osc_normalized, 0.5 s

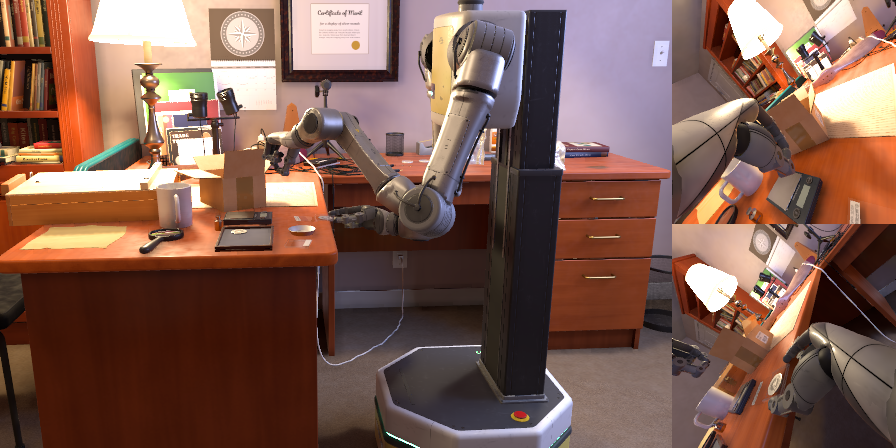R 394 -10 768, 99 10 0, 10 -99 -6, 40, tips 12 12 134, 16 89 136, 7 46 76, -11 43 67. L 552 -13 893, 29 -32 -90, -61 67 -43, 0, tips 19 -44 122, 20 -57 124, 7 -47 74, -11 -45 66. Camera 516 1695 1186, -7 -97 -25, -100 7 0

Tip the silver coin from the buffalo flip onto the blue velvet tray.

[0.000, -0.002, -0.012, 0.000, 0.000, 0.000, 0.24, 0.000, 0.000, 0.000, 0.003, -0.007, 0.000, 0.000, 0.008, 0.018, 0.000, 0.001, 0.019, 0.000, 0.000, 0.000, 0.000, 0.000, 0.000, 1.00, 0.000, 0.000, 0.000, 0.000, 0.000, 0.000, 0.000, 0.000, 0.000, 0.000, 0.000, 0.000]
